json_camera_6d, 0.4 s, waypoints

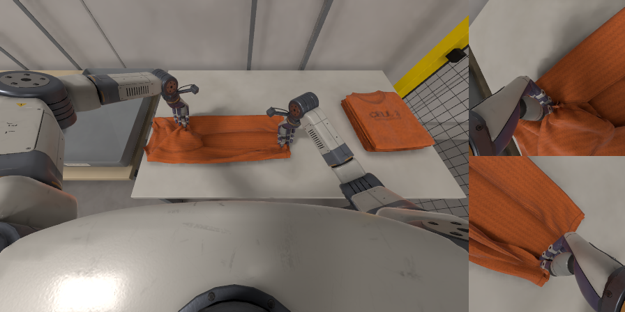R 214 -56 711, 0 85 52, 0 -52 85, 0, tips 16 41 125, 23 52 126, 3 48 124, -13 47 121, -28 48 109. L -233 -152 749, 1 85 52, -1 52 -85, 0, tips 14 -40 125, 21 -50 126, 5 -49 127, -13 -47 122, -28 -49 109. Base. Head 0 63. Camera 1457, 0 -45 -89
{"right": {"position": [0.214, -0.056, 0.711], "rotation": [-1.000, 0.005, 0.001, -0.002, -0.521, 0.854], "gripper": 0.000, "thumb": [0.016, 0.041, 0.125], "index": [0.023, 0.052, 0.126], "middle": [0.003, 0.048, 0.124], "ring": [-0.013, 0.047, 0.121], "little": [-0.028, 0.048, 0.109]}, "left": {"position": [-0.233, -0.152, 0.749], "rotation": [1.000, -0.002, -0.008, -0.006, 0.523, -0.852], "gripper": 0.000, "thumb": [0.014, -0.040, 0.125], "index": [0.021, -0.050, 0.126], "middle": [0.005, -0.049, 0.127], "ring": [-0.013, -0.047, 0.122], "little": [-0.028, -0.049, 0.109]}, "base": [0.000, 0.000, 0.000], "head": [0.001, 1.101]}

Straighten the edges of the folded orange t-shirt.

{"right": {"position": [0.216, -0.061, 0.712], "rotation": [-1.000, 0.005, 0.001, -0.002, -0.528, 0.849], "gripper": 0.000, "thumb": [0.020, 0.077, 0.106], "index": [0.018, 0.029, 0.115], "middle": [0.004, 0.041, 0.120], "ring": [-0.013, 0.047, 0.121], "little": [-0.028, 0.048, 0.109]}, "left": {"position": [-0.235, -0.159, 0.750], "rotation": [1.000, -0.002, -0.007, -0.005, 0.525, -0.851], "gripper": 0.000, "thumb": [0.020, -0.077, 0.105], "index": [0.019, -0.029, 0.116], "middle": [0.005, -0.037, 0.120], "ring": [-0.013, -0.047, 0.122], "little": [-0.028, -0.048, 0.109]}, "base": [0.000, 0.000, 0.000], "head": [0.000, 1.098]}
